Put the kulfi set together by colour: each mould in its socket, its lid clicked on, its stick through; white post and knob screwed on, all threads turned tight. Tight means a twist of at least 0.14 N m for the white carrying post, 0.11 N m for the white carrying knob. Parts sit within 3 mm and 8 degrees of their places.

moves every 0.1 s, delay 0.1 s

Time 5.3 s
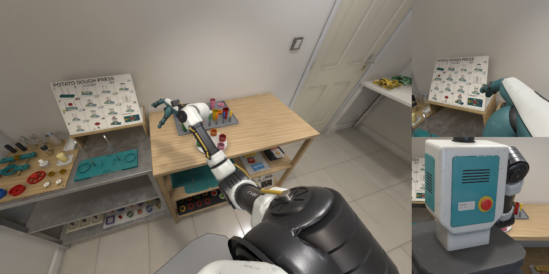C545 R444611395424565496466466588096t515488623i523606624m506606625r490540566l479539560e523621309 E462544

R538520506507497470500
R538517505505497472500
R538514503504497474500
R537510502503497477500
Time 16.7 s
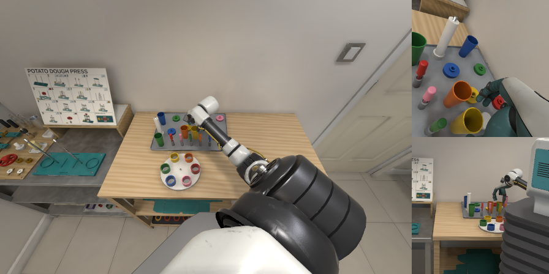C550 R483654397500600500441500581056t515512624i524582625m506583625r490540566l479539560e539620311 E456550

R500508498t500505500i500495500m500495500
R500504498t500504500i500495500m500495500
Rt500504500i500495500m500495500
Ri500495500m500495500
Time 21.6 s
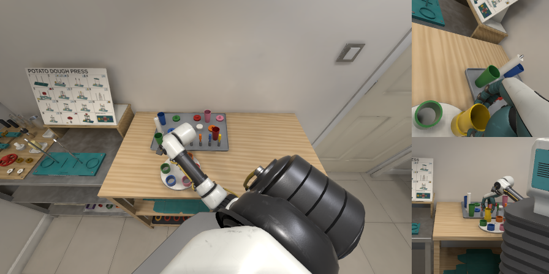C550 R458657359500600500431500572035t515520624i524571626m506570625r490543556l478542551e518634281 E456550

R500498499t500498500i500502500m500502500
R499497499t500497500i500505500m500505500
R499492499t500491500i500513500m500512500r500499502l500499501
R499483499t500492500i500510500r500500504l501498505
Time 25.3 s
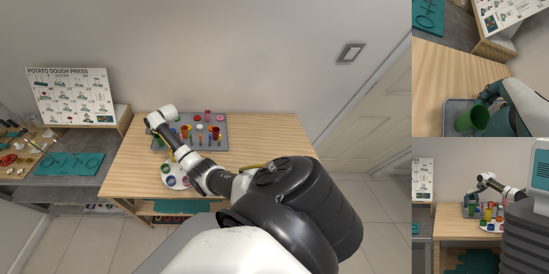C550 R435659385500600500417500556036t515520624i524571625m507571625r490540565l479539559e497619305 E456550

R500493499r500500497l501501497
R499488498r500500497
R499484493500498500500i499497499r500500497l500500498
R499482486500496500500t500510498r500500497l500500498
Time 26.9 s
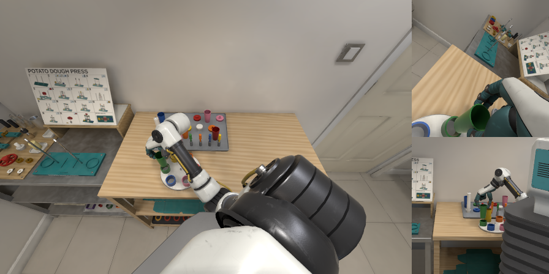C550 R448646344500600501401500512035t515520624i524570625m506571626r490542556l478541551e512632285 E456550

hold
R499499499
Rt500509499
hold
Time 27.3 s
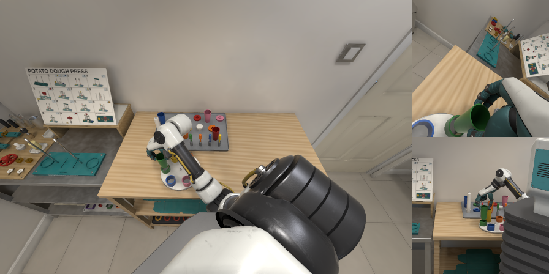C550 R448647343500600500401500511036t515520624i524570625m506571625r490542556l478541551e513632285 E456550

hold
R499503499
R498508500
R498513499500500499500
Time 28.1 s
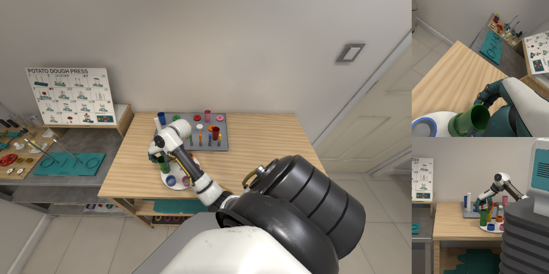C550 R448654344500600500401500511036t515520624i524570625m506571625r490542556l478541551e514633283 E456550

R500507499
R499503499
hold
hold
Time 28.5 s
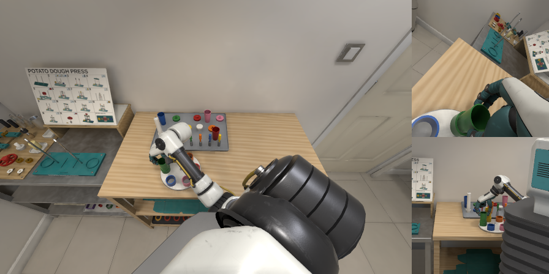C550 R448657344500600500401500511036t515520624i524570625m506570625r490542556l478541551e514633282 E456550

Rt500512498i499496500m500494499
Rt500513497i499495499
Rt500506499i500498499m500497499
R500499499t500499500i501500500m500500499
R500498499t500498500i500502500m500502500
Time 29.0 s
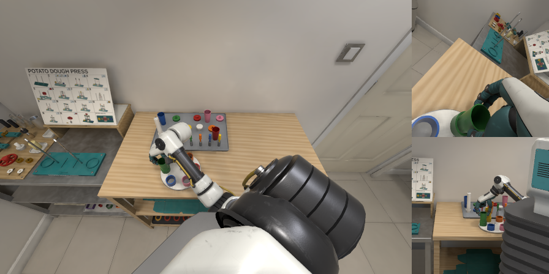C550 R448657344500600500401500511036t514520624i524570625m506570625r490542556l478541551e514633282 E456550

Rt500496500i500505500m500504500
R499494499t500491500i500510500m500511500r500499502l500499501
R499488499t500493500i500509500r500497503l501497503
R501483502t501496500i500506500r500498506l501498505
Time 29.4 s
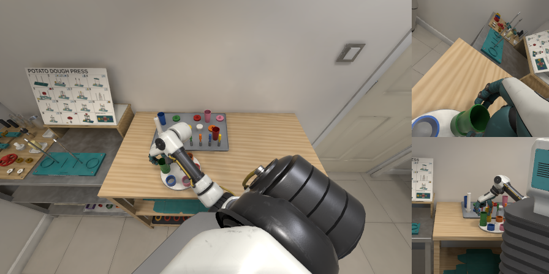C550 R448657343500600500401500511046t514515624i524576625m506576625r490542557l478541551e514633282 E456550

R504481506500502500500r500499504
R509481515500506500500t500501500r500500503l500500502
R514484524500510500500r500500502l500500502
R520487535500513500500r500500502
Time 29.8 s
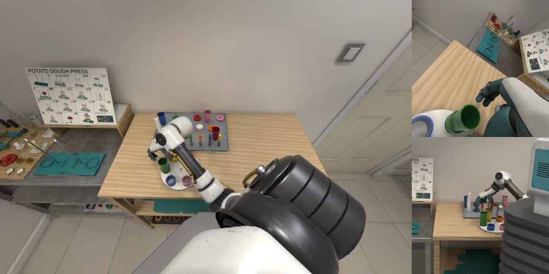C550 R450651346500600500401500515056t515511624i524581625m506582625r490540562l479539556e516632286 E456550

R526490543500516500500r500500502
R529492549501518500500r500500502l500500502
R530494550501519500500r500500502
R529495550500519500500
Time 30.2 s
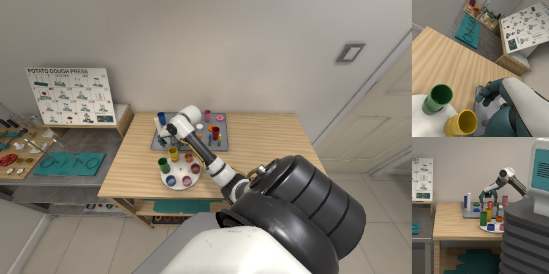C550 R458647360500600500405500531055t515512624i524581625m506582625r490540564l479539558e527628298 E456550

R530496550500519500500
R530498550501518500500
R530499550501519500500
R530501551501519500500
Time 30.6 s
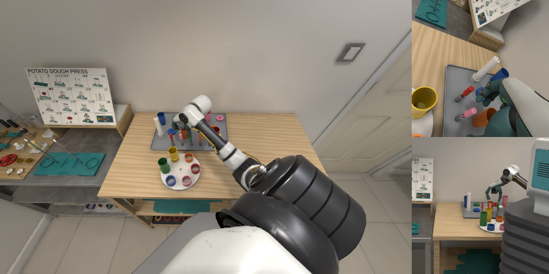C550 R471646382500600499418501557055t515512624i524581625m506582625r490540566l478539559e536622309 E456550

R530502550501519500500
R530502550501519500500
R530502550501519499500
R530503550501519499500
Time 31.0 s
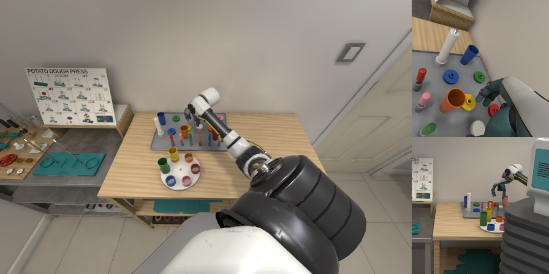C550 R482647400500600499433500574055t515512624i524581625m506582625r490540566l478539559e538615317 E456550

R530503550501519499500
R528503547501517500500
R524503540501515500500
R518503530501512499500
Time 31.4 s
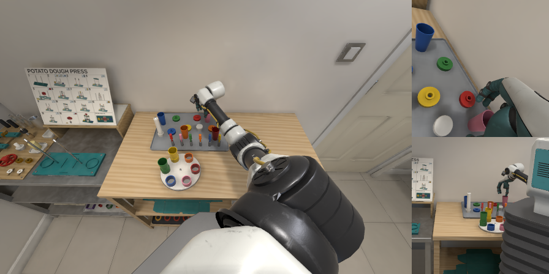C550 R495649422500600499456501590055t515512624i524581625m506582625r490540566l478539559e532608325 E456550

R511502519501508499500
R505501510501504499500
hold
hold
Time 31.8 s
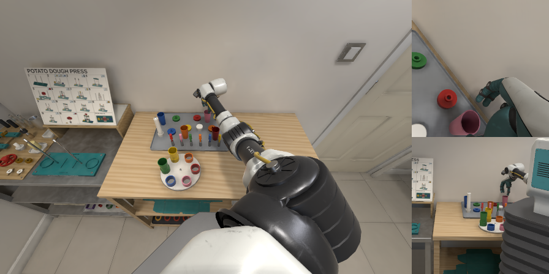C550 R501650431500600499467500595055t515512624i524581625m506582625r490540566l478539559e526602330 E456550

hold
hold
R500498498
R501497497
hold
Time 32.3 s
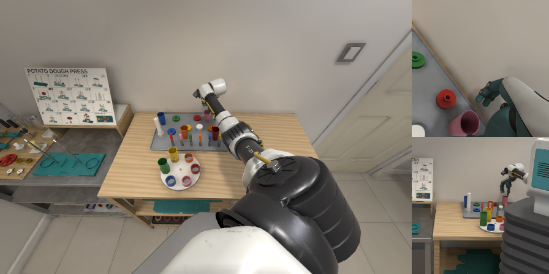C550 R501651432500600500468500595055t515512624i524581625m506582625r490540566l478539559e525602331 E456550

hold
hold
R500504497
R500510497
R499515497
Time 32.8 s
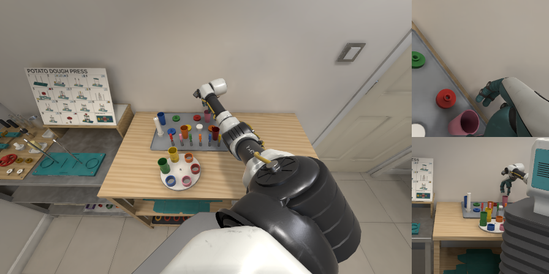C550 R501651432500600500468500595055t515512624i524581625m506582625r490540566l478539559e526602330 E456550

R500515497t500505500i500495500m500495500
R500512497
R500509497t500505500i500495500m500495500
R500505498t500504500i500495500m500495500
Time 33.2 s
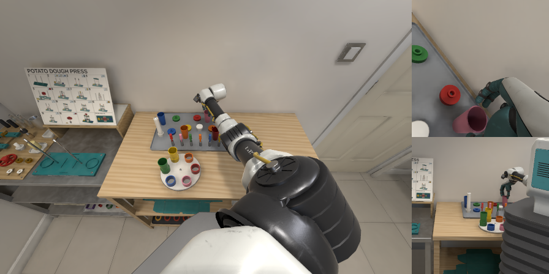C550 R501657431500600500468500595048t515515624i524578625m506579625r490540566l478539559e524603330 E456550

Rt500504500m500495500
Rt500504500i500496500m500495500
Rt500504500i500496500m500495500
Rt500499500i500496500m500498500
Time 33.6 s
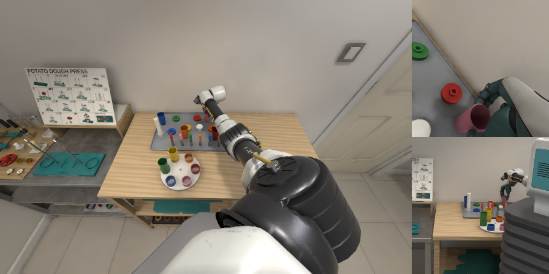C550 R501659431500600500468500595039t515519624i524573625m506574625r490540566l478539559e524603330 E456550

R500498498i500496500m500501500
Rt500505499i499500500m500498499
Rt501512498i499499500m500496499r500501498l501501498
Rr500500497
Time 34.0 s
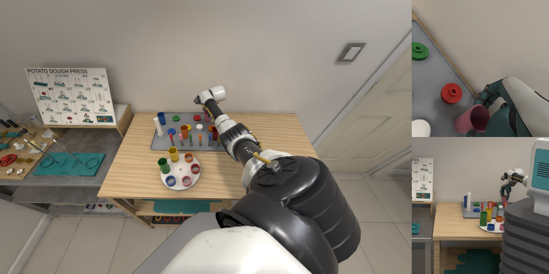C550 R501659431500600500468500595038t515518624i524570625m506572625r490540566l478539559e524603330 E456550

R500493498t501506499m500497499r500500497l501501497
R500486498t500506499i500496499m500495499r500500497
R500478496t500508499r500500497l500500498
R498472491500498500500r500500497l500500498
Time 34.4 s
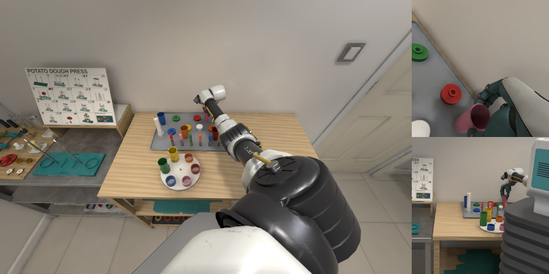C550 R501658431500600500468500595036t515521624i524572626m506572625r490540563l479540556e524603330 E456550

R496469482500494500500t500510499m500495499r500500497l500500498
R494467472500490500500i499496499m500494498l500501498
R492468461499487500500t501511498i499495499r500501497l500501498
R490468452499484500500t501513498i499494499m500493498l500501498
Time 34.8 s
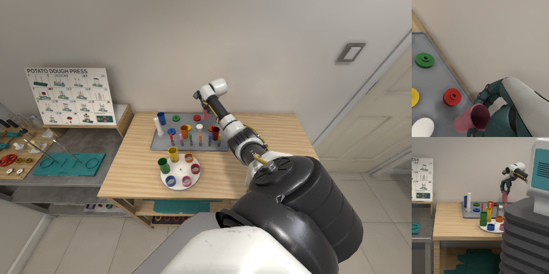C550 R500648427500600500463500593035t515521624i524571625m506572625r490540559l479540554e533606327 E456550

R488469445499481501500
R487471443499480501500r499501499l500501499
R486475443499480500500
R486480444499480500500
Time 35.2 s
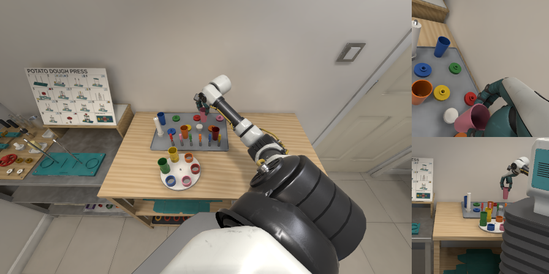C550 R495635406500600501441500581035t515521625i524571625m506572625r490541557l478541552e551607321 E456550

R486487443499480500500r500502499
R486493443499479501500
R486500443499480501500
R486504444499480500500
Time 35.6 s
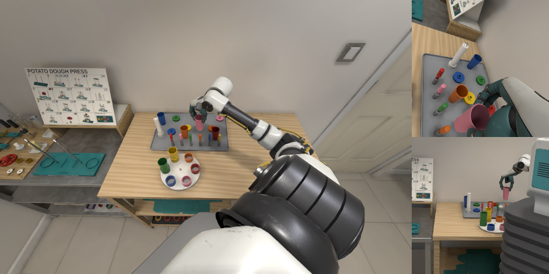C550 R490630388501600501424500565035t515521625i524571625m506572625r490543556l478542551e566601318 E456550

R486508444499480500500
R486511444499480500500
R486514445499480500500
R485515445499480500500
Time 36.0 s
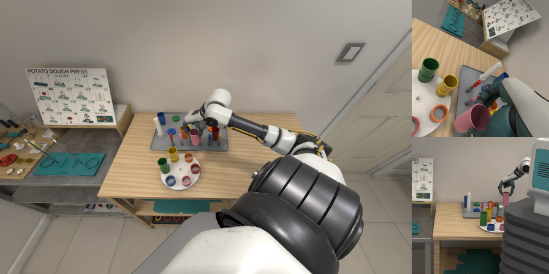C550 R485633363501600501408500539035t515521625i524571625m506572625r490543556l478542551e574598314 E456550

R485516445499480500500
R485516445499480500500
R487516449500482500500
R488515455500485500500
